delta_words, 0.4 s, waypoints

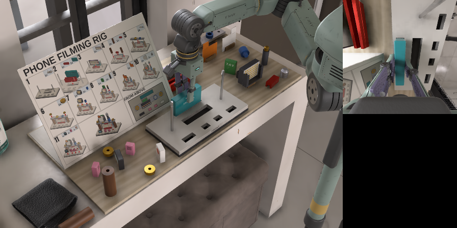R 43 955 1127, 0 100 0, 68 0 -73, 21. Base. Camera 1039, 0 68 74, 100 0 0

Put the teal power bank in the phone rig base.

R right 1 down 7 tipaway 0 close 10 B500500500
